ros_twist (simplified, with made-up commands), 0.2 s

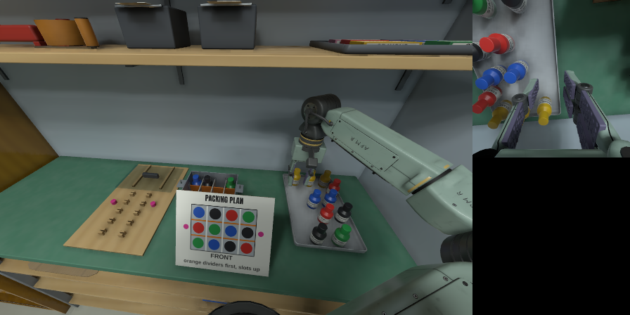R 673 -159 130, 0 0 -100, 10 100 0, 38. Base. Camera 243 9 527, 80 9 -60, 11 -99 0

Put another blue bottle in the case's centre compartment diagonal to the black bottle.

twist: {linear: {x: -0.016, y: -0.218, z: -0.014}, angular: {x: 0.02, y: -0.03, z: -0.30}}
gripper: {position: 0.038}
cmd_vel: {linear: {x: 0.000, y: 0.000}, angular: {z: 0.00}}
